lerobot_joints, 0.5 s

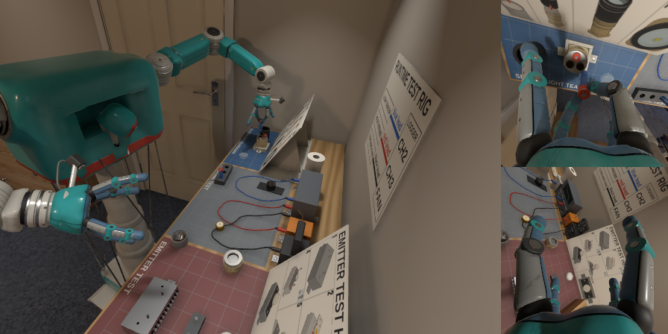R joints 25 76 -21 127 86 -30 80, 465 -223 312, 60 72 -34, 79 -60 12, 126, tips 0 -73 123, 72 0 123, 0 72 123, -72 0 123. L joints 56 104 -75 98 -76 69 -17, 350 582 168, -1 0 -100, 92 -38 -1, 13, tips 0 14 123, 82 0 119, 0 -13 122, -80 0 120. Torso joints 532. Base. Camera 804 -423 664, -36 73 -58, 88 47 5
{"right_j1.pos": 25.4, "right_j2.pos": 75.8, "right_j3.pos": -20.9, "right_j4.pos": 126.8, "right_j5.pos": 85.6, "right_j6.pos": -29.7, "right_j7.pos": 80.0, "right_grip.pos": 100, "right_thumb_x.pos": 0.0, "right_thumb_y.pos": -72.6, "right_thumb_z.pos": 123.2, "right_index_x.pos": 72.4, "right_index_y.pos": 0.0, "right_index_z.pos": 123.3, "right_middle_x.pos": 0.0, "right_middle_y.pos": 72.4, "right_middle_z.pos": 123.3, "right_ring_x.pos": -72.4, "right_ring_y.pos": 0.0, "right_ring_z.pos": 123.3, "left_j1.pos": 55.7, "left_j2.pos": 104.2, "left_j3.pos": -74.7, "left_j4.pos": 98.4, "left_j5.pos": -76.3, "left_j6.pos": 68.8, "left_j7.pos": -17.0, "left_grip.pos": 10, "left_thumb_x.pos": 0.0, "left_thumb_y.pos": 14.0, "left_thumb_z.pos": 123.0, "left_index_x.pos": 82.0, "left_index_y.pos": 0.0, "left_index_z.pos": 119.4, "left_middle_x.pos": 0.0, "left_middle_y.pos": -12.6, "left_middle_z.pos": 122.4, "left_ring_x.pos": -80.3, "left_ring_y.pos": 0.0, "left_ring_z.pos": 120.4, "t1.pos": 531.6, "forward.pos": 0.0, "left.pos": 0.0, "turn_left.pos": 0.0}

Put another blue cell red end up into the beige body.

{"right_j1.pos": 25.4, "right_j2.pos": 75.8, "right_j3.pos": -20.9, "right_j4.pos": 126.8, "right_j5.pos": 85.6, "right_j6.pos": -29.7, "right_j7.pos": 80.0, "right_grip.pos": 100, "right_thumb_x.pos": 0.0, "right_thumb_y.pos": -72.5, "right_thumb_z.pos": 123.2, "right_index_x.pos": 72.3, "right_index_y.pos": 0.0, "right_index_z.pos": 123.3, "right_middle_x.pos": 0.0, "right_middle_y.pos": 72.3, "right_middle_z.pos": 123.3, "right_ring_x.pos": -72.3, "right_ring_y.pos": 0.0, "right_ring_z.pos": 123.3, "left_j1.pos": 53.8, "left_j2.pos": 102.7, "left_j3.pos": -75.6, "left_j4.pos": 95.5, "left_j5.pos": -76.2, "left_j6.pos": 66.6, "left_j7.pos": -18.9, "left_grip.pos": 0, "left_thumb_x.pos": 0.0, "left_thumb_y.pos": 5.0, "left_thumb_z.pos": 118.0, "left_index_x.pos": 85.6, "left_index_y.pos": 0.0, "left_index_z.pos": 116.7, "left_middle_x.pos": 0.0, "left_middle_y.pos": 0.4, "left_middle_z.pos": 115.4, "left_ring_x.pos": -85.0, "left_ring_y.pos": 0.0, "left_ring_z.pos": 117.7, "t1.pos": 531.6, "forward.pos": 0.0, "left.pos": 0.0, "turn_left.pos": 0.0}
